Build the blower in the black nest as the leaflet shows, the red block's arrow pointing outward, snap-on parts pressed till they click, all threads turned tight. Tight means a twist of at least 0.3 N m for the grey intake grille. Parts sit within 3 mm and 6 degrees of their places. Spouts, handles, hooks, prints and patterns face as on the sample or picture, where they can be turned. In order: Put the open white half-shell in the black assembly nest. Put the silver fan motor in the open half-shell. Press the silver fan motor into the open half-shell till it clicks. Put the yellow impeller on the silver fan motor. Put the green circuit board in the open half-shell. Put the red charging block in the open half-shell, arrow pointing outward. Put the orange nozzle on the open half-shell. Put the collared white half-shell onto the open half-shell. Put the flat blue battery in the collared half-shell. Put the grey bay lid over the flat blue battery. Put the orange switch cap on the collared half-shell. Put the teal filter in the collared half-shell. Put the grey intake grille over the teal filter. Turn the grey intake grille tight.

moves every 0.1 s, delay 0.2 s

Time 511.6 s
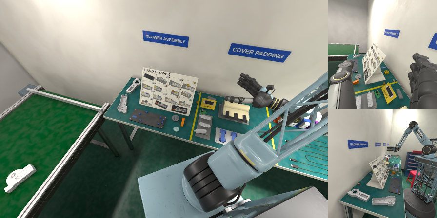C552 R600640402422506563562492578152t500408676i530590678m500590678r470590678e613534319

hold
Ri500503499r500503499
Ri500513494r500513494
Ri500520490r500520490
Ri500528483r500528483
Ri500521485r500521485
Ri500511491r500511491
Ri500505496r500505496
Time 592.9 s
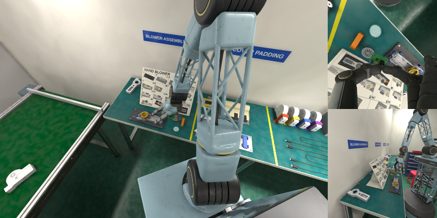C552 R504697396489597522406497466001t500486658i530613666m500510660r470612666e529520345

R464502501500503500500
R464503505500503499500
R463504509500504499500
R462509513501504500500
R461515518501505500500
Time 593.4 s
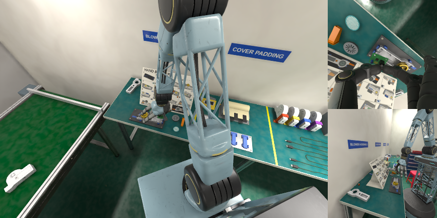C552 R487698398491597522404498471001t500486658i530613666m500510660r470612666e509522343

R470520518500504500500
R480522513500503500500
R492518507
R498513503501501500500
R499507500
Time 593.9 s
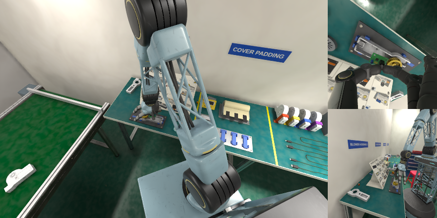C552 R474708405493597523403498478001t500486658i530613666m500510660r470612666e493532348

R500503499
hold
hold
hold
R501501500500501501500
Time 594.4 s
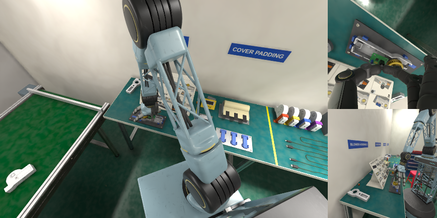C552 R474709405493597524402499478001t500486658i530613666m500510660r470612666e492533350

R501503500499502502500
R502504501499503502500
R501504501499503502500
R500504500500503502500
R501505500
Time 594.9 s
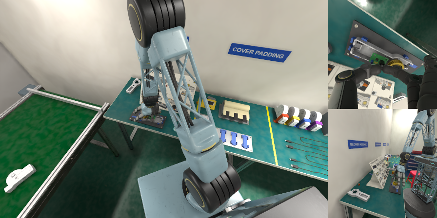C552 R474711405492597523402496482001t500486658i530613666m500510660r470612666e495534352

R501506500
R500506500
R500505500
R500505500
R500506500
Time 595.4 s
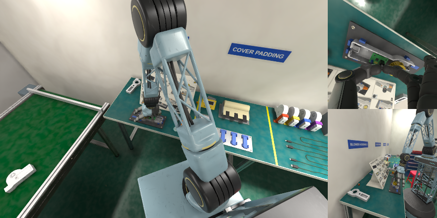C552 R474713405491597523402495483001t500486658i530613666m500510660r470612666e496536355

R500506500
R501504500
hold
hold
hold
R500500500
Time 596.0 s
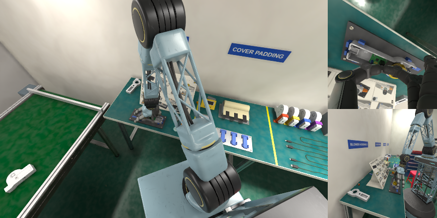C552 R474715405491597523402495483000t500486657i530613666m500510659r470612666e496537357

hold
hold
hold
R500500500
hold
hold
hold
R500500500
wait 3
Ri500499500
Rt500501499m500498499
Rt500499500i500501500m500499500
Rm500501500
Rt500499500
Rt500499500m500502500
